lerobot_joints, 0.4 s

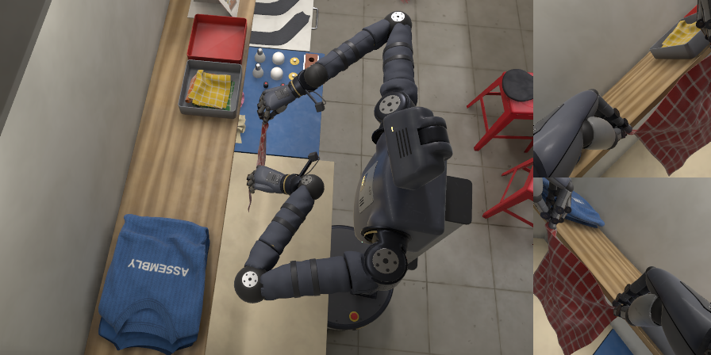R joints 52 89 -62 136 55 -29 32, 456 -242 486, 32 19 -93, 79 49 37, 0, tips 14 43 125, 22 53 127, 4 49 126, -13 47 122, -28 49 109. L joints 82 21 -94 134 22 -101 96, 440 -16 485, 36 -7 -93, -91 18 -37, 0, tips 11 -48 122, 21 -48 125, 3 -53 128, -12 -48 121, -27 -49 109. Torso joints 932. Base. Camera 326 516 1784, 6 -39 -92, -98 -19 1
{"right_j1.pos": 51.9, "right_j2.pos": 88.8, "right_j3.pos": -61.6, "right_j4.pos": 135.5, "right_j5.pos": 55.0, "right_j6.pos": -28.7, "right_j7.pos": 32.4, "right_grip.pos": 0, "right_thumb_x.pos": 14.4, "right_thumb_y.pos": 43.2, "right_thumb_z.pos": 124.9, "right_index_x.pos": 21.9, "right_index_y.pos": 53.3, "right_index_z.pos": 126.5, "right_middle_x.pos": 4.4, "right_middle_y.pos": 49.5, "right_middle_z.pos": 126.5, "right_ring_x.pos": -12.9, "right_ring_y.pos": 47.0, "right_ring_z.pos": 122.0, "right_little_x.pos": -27.8, "right_little_y.pos": 48.7, "right_little_z.pos": 109.2, "left_j1.pos": 82.4, "left_j2.pos": 20.8, "left_j3.pos": -93.6, "left_j4.pos": 134.1, "left_j5.pos": 22.4, "left_j6.pos": -100.8, "left_j7.pos": 96.2, "left_grip.pos": 0, "left_thumb_x.pos": 10.6, "left_thumb_y.pos": -48.3, "left_thumb_z.pos": 122.5, "left_index_x.pos": 20.9, "left_index_y.pos": -47.8, "left_index_z.pos": 124.8, "left_middle_x.pos": 3.2, "left_middle_y.pos": -52.9, "left_middle_z.pos": 127.7, "left_ring_x.pos": -12.1, "left_ring_y.pos": -47.7, "left_ring_z.pos": 121.0, "left_little_x.pos": -27.1, "left_little_y.pos": -48.9, "left_little_z.pos": 109.2, "t1.pos": 931.9, "forward.pos": 0.0, "left.pos": 0.0, "turn_left.pos": 0.0}

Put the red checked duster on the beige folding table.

{"right_j1.pos": 43.7, "right_j2.pos": 87.5, "right_j3.pos": -67.5, "right_j4.pos": 132.5, "right_j5.pos": 30.4, "right_j6.pos": -19.9, "right_j7.pos": 47.7, "right_grip.pos": 0, "right_thumb_x.pos": 16.5, "right_thumb_y.pos": 59.1, "right_thumb_z.pos": 119.0, "right_index_x.pos": 20.0, "right_index_y.pos": 39.2, "right_index_z.pos": 121.3, "right_middle_x.pos": 4.8, "right_middle_y.pos": 43.5, "right_middle_z.pos": 123.4, "right_ring_x.pos": -12.9, "right_ring_y.pos": 47.0, "right_ring_z.pos": 122.0, "right_little_x.pos": -27.5, "right_little_y.pos": 49.5, "right_little_z.pos": 109.6, "left_j1.pos": 76.2, "left_j2.pos": 19.5, "left_j3.pos": -103.2, "left_j4.pos": 131.0, "left_j5.pos": 9.6, "left_j6.pos": -98.6, "left_j7.pos": 100.3, "left_grip.pos": 0, "left_thumb_x.pos": 15.9, "left_thumb_y.pos": -59.0, "left_thumb_z.pos": 118.8, "left_index_x.pos": 19.8, "left_index_y.pos": -39.4, "left_index_z.pos": 121.7, "left_middle_x.pos": 4.4, "left_middle_y.pos": -43.9, "left_middle_z.pos": 123.5, "left_ring_x.pos": -12.1, "left_ring_y.pos": -47.7, "left_ring_z.pos": 121.0, "left_little_x.pos": -27.0, "left_little_y.pos": -48.9, "left_little_z.pos": 109.2, "t1.pos": 930.9, "forward.pos": -0.1, "left.pos": 0.0, "turn_left.pos": 0.0}
